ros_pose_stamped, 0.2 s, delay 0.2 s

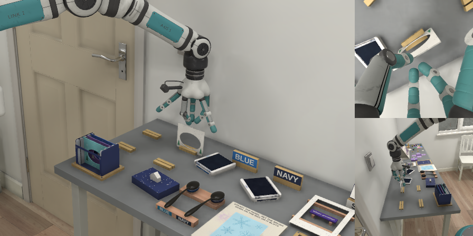R 765 -125 117, 0 0 -100, 98 22 0, 15, tips 0 -15 146, 113 -37 129, 9 12 147, -9 12 147, -111 -36 131. Camera -200 -1191 772, 59 70 -41, 78 -63 4
pose: {position: {x: 0.7648, y: -0.1246, z: 0.1173}, orientation: {x: 0.626, y: 0.780, z: -0.001, w: 0.001}}
gripper: {position: 0.0147}
thumb: {thumb_x: 0.0000, thumb_y: -0.0151, thumb_z: 0.1461}
index: {index_x: 0.1132, index_y: -0.0369, index_z: 0.1288}
middle: {middle_x: 0.0095, middle_y: 0.0123, middle_z: 0.1471}
ring: {ring_x: -0.0092, ring_y: 0.0124, ring_z: 0.1467}
little: {little_x: -0.1113, little_y: -0.0360, little_z: 0.1307}

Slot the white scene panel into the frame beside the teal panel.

pose: {position: {x: 0.7650, y: -0.1240, z: 0.1050}, orientation: {x: 0.626, y: 0.780, z: -0.001, w: 0.001}}
gripper: {position: 0.0148}
thumb: {thumb_x: 0.0000, thumb_y: -0.0150, thumb_z: 0.1461}
index: {index_x: 0.1136, index_y: -0.0369, index_z: 0.1288}
middle: {middle_x: 0.0096, middle_y: 0.0123, middle_z: 0.1469}
ring: {ring_x: -0.0096, ring_y: 0.0119, ring_z: 0.1468}
little: {little_x: -0.1129, little_y: -0.0364, little_z: 0.1291}
